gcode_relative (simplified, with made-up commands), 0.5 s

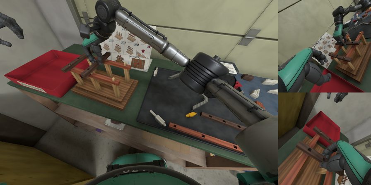R 538 154 193, 3 2 -100, 42 91 3, 14, tips 13 36 126, 21 66 128, 5 65 127, -10 41 66, -22 39 60. L 536 420 302, 17 -31 -93, -46 81 -36, 36, tips 15 -21 124, 23 -73 126, 6 -73 126, -10 -41 66, -22 -39 59. Base. Camera 134 -7 448, 62 -6 -78, -9 -100 1

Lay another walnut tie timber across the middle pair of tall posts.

T1 G91 G1 X0.1 Y0.9 Z7.0 A0.0 B0.0 C0.0 S0.3
T2 G91 G1 X0.0 Y0.0 Z0.0 A0.0 B0.0 C0.0 S36.8
